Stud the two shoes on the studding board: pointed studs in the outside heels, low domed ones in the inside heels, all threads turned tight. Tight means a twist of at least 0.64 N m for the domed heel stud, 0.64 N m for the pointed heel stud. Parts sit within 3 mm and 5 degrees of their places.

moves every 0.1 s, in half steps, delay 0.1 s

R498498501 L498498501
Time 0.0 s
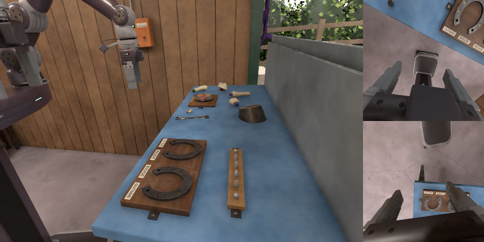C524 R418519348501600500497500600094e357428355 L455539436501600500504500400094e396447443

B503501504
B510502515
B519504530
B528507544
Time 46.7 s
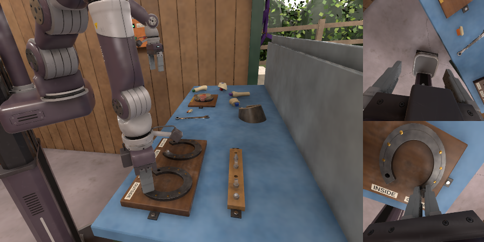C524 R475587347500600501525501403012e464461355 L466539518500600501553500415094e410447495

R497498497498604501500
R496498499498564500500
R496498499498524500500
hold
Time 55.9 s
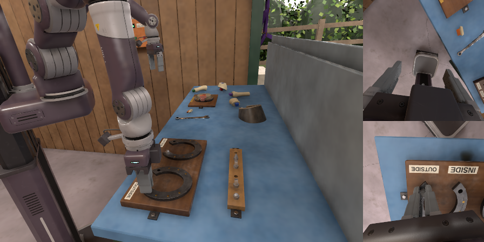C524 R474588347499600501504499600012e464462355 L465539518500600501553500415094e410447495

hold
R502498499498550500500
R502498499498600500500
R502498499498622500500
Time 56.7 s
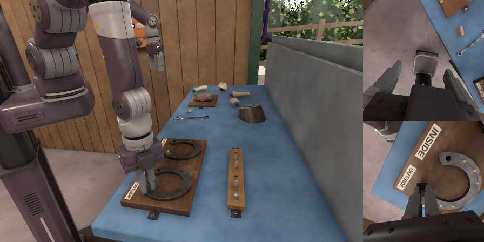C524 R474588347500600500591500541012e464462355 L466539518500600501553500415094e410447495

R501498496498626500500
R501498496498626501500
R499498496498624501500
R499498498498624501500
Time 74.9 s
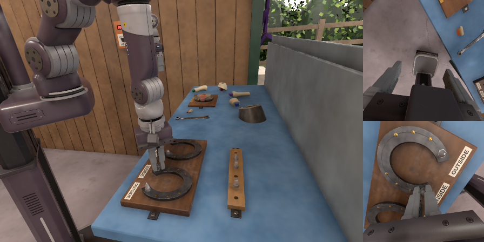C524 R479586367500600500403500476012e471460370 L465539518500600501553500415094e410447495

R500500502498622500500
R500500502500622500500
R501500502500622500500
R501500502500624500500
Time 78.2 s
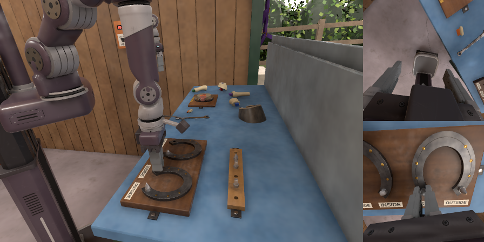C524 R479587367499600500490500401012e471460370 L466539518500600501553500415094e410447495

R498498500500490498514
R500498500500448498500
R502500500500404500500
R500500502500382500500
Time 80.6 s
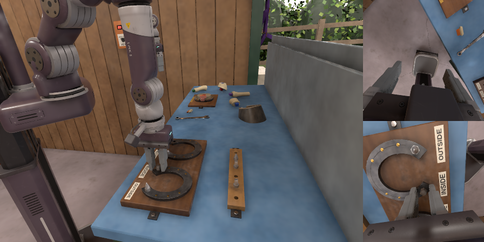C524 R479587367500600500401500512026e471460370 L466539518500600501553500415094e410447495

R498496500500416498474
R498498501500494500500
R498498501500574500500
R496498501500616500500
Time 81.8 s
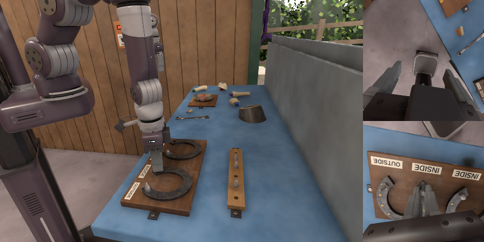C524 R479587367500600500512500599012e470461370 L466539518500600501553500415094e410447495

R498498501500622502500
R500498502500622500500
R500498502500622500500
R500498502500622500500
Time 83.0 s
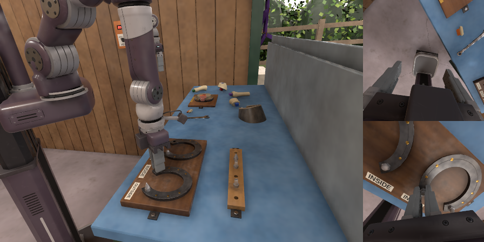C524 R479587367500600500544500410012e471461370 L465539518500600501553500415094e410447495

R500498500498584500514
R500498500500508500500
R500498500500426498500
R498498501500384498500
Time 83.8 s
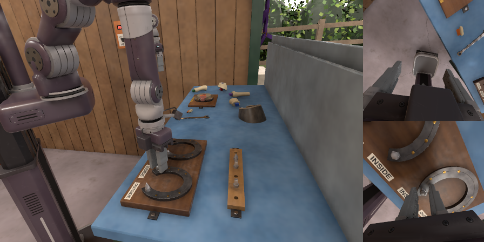C524 R479587367500600500591500459026e471461370 L465539518500600501553500415094e410447495

R498498501500378498500
R498498501500378498500
R496498501500380500500
R496498501500380500500
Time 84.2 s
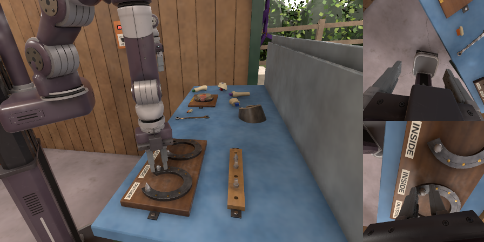C524 R480587367500600500594500535026e470461370 L466539518500600501553500415094e410447495

R496500501500378500500
R496500499500378498500
R496498501500378498500
R494498501500380500500
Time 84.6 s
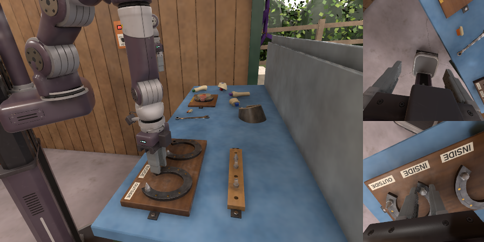C524 R480587367500600500532500595026e470461370 L466539518500600501553500415094e410447495

R496498501500378500500
R496500501500378500500
R496500501500380500500
R496498501500384500500
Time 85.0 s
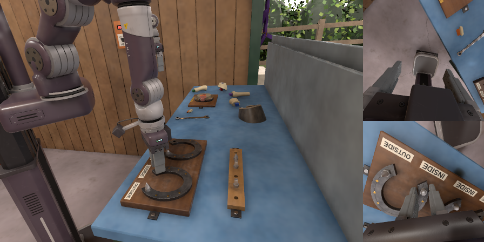C524 R479587367500600500447500585026e470461370 L466539518500600501553500415094e410447495

R496498499500386500500
R498498500500384498500
R498498500502382499500
R498496500502390500500
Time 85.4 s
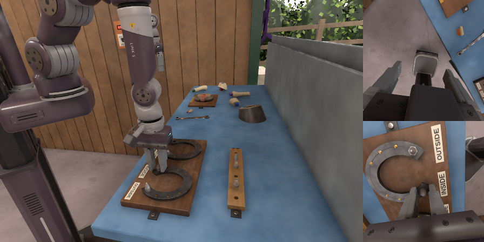C524 R479587367500600500401500516026e470461370 L465539518500600501553500415094e410447495

R498498500500406500474
R498498500500476500500
R498498501498560500500
R496496501498612500500
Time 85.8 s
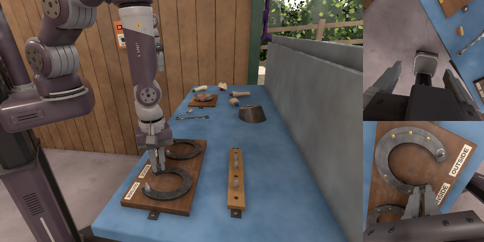C524 R479587367500600500403500476012e471461370 L466539518500600501553500415094e410447495

R496496501498624500500
R496496501500624500500
R498496501500622500500
R498496501500622500500
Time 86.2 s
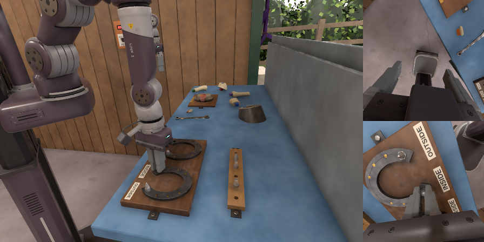C524 R479588367500600500427500569012e471461370 L466539518500600501553500415094e410447495

R498496501500618500500
R498496501500582500500
R498496501500536500500
hold
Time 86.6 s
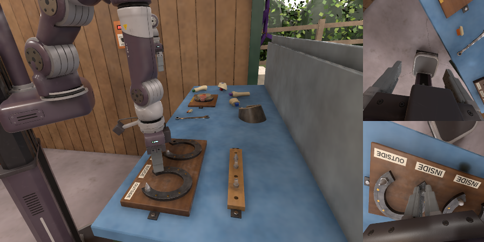C524 R479588367500600500477500597012e470461370 L465539518500600501553500415094e410447495

hold
R498496501500548500500
R498496501500598500500
R498496501500620500500
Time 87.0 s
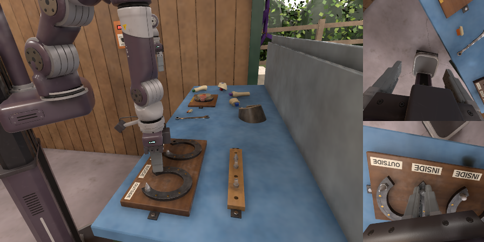C524 R479588367500600500501500600012e470461370 L466539518500600501553500415094e410447495

R500496502500622500500
R500496502500622500500
R500496502500620500500
R500496500500620500500
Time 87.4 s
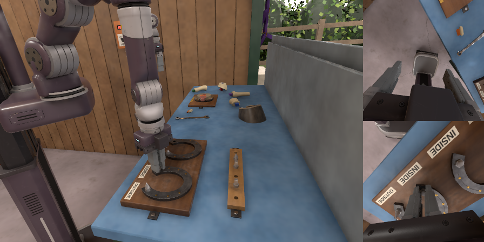C524 R479588367500600500585500553012e470461370 L465539518500600501553500415094e410447495

R500496500500622500500
R500496500498622500500
R500496500498622500500
R500496500500622500500
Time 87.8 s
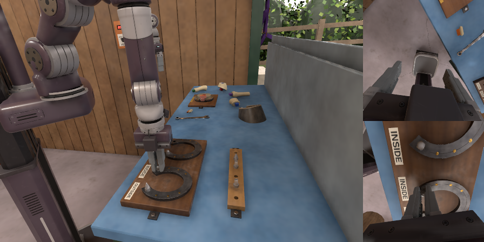C524 R479588367500600500598500478012e470461370 L465539518500600501553500415094e410447495

R500496500500622500500
R500496500500622500500
R500496500500620500500
R500496500500610500500
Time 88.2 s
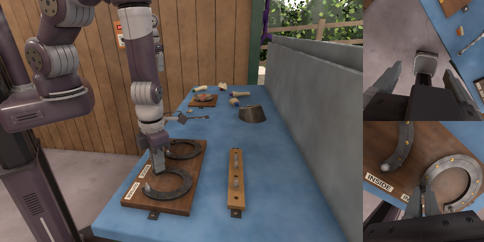C524 R479588367500600500544500410012e471461370 L466539518500600501553500415094e410447495

R500496502500584500514
R500496502500506500500
R496498501500426500500
R494500501500384500500
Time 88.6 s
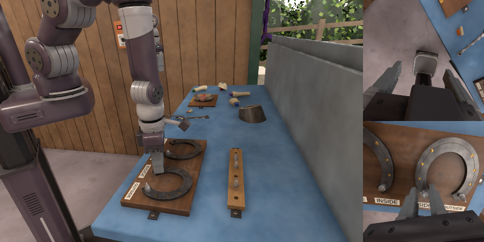C524 R480587367500600500514500401026e471461370 L466539518500600501553500415094e410447495

R496498501500376498500
R496498501500376498500
R496498501500378498500
R496498501500378500500
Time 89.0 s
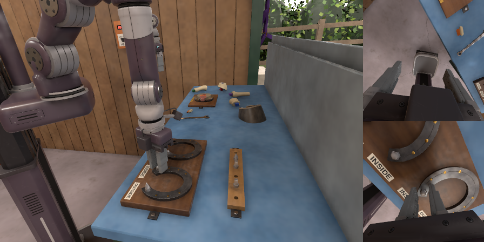C524 R479588367500600500586500449026e471461370 L465539518500600501553500415094e410447495

R496498501500378500500
R496500501500380500500
R496498499500378498500
R496498501500378498500
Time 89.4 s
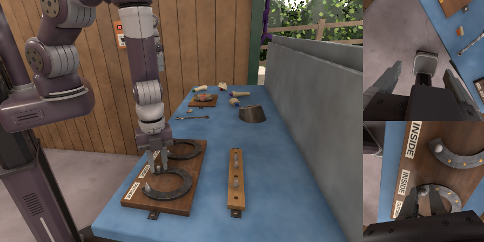C524 R479588367500600500594500534026e471461370 L466539518500600501553500415094e410447495

R496498501500378498500
R496500501500380500500
R496498499500380500500
R496500501500378500500
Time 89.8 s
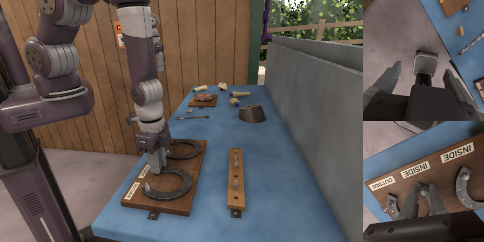C524 R479588367500600500532500595026e470461370 L465539518500600501553500415094e410447495

R496498499500378500500
R496498501500378500500e509500498 Le500502500
R496498501500378500500
R498498500500378500500
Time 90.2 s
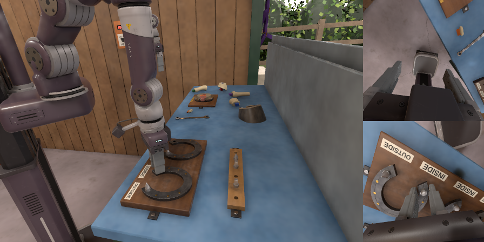C524 R479588367500600500447500585026e471461370 L465539518500600501553500415094e410447495

R498498500500380500500
R498496500500380498500
R500498500500380498500
R498498500500390500500
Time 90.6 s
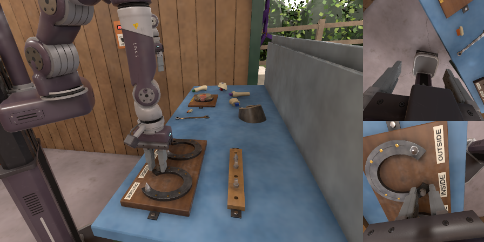C524 R479588367500600500401500512026e470461370 L466539518500600501553500415094e410447495

R498498500500414500474
R498498500500492500500
R498498501500574500500
R496498501500618500500
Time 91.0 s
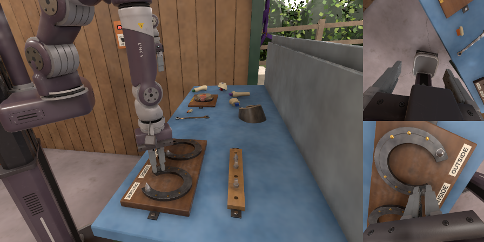C524 R479588367500600500402500479013e471461370 L466539518500600501553500415094e410447495

R496498501500624500500
R496498501500624500500
R498498501500622500500
R498498501500622502500
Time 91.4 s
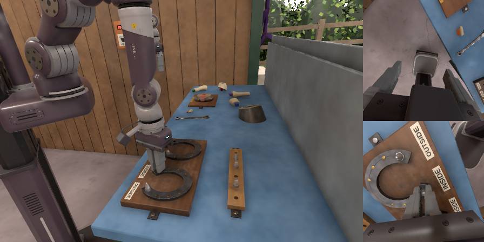C524 R479588367501600500423500564012e471461370 L466539518500600501553500415094e410447495

R498498501500622502500e495502505 Le502500500
R498498501500622500500
R498498501498622500500
R498498501500622500500
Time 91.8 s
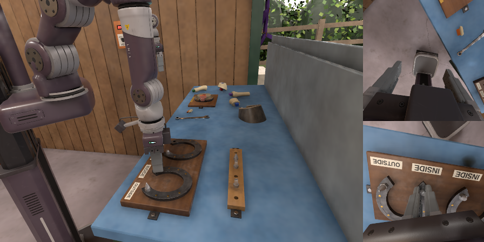C524 R479588367500600500501500600012e471461370 L465539518500600501553500415094e410447495

R498498501500622500500
R498498501498620500500
R500498502498620500500
R500498500500622500500
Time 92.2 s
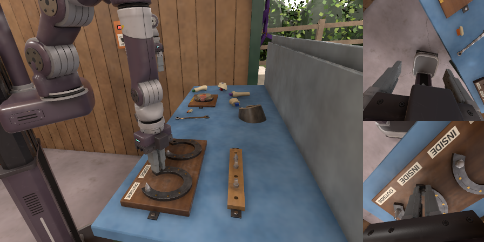C524 R479588367500600500585500553012e471461371 L466539518500600501553500415094e410447495

R500498500500622500500
R498498500500622500500
R498498500500622500500
R498498500500622500500
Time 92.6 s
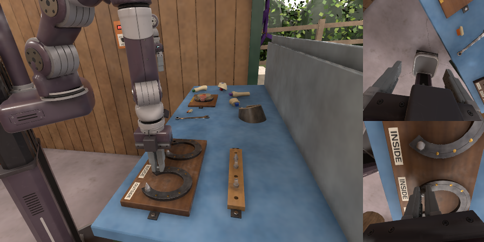C524 R479588367500600500598500478012e471461370 L466539518500600501553500415094e410447495

R498498500500622500500
R498498501500622502500
R498498501500618502500
R500498502500610500500
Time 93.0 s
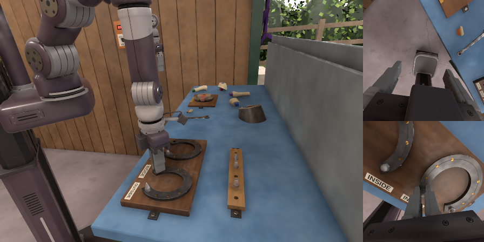C524 R479588367500600500535500406012e471461370 L466539518500600501553500415094e410447495

R500498502498594500500
R498498501498556500500
R498498501500520500500
hold
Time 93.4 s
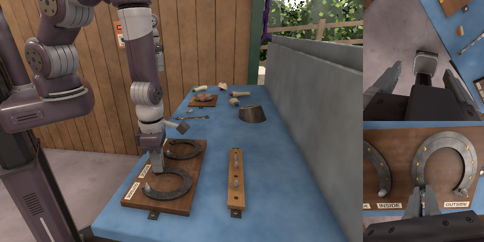C524 R479588367500600500491500400012e471461370 L465539518500600501553500415094e410447495

hold
R498498501500500500500
hold
hold
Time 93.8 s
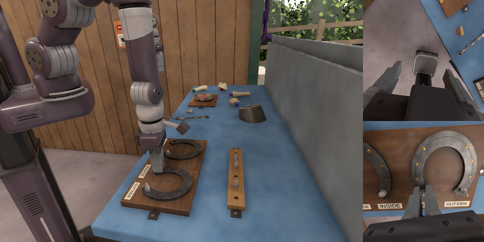C524 R479588367500600500490500401012e471461370 L466539518500600501553500415094e410447495

hold
R498498501500500500500
hold
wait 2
R498498501500490500514
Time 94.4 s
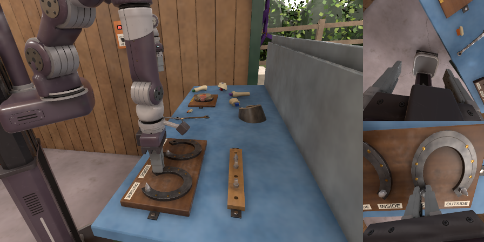C524 R479588367500600500490500401012e471461370 L465539518500600501553500415094e410447495

R498498501500448498500
R498498501500404498500
R496498501500382498500
R496498501500378500500
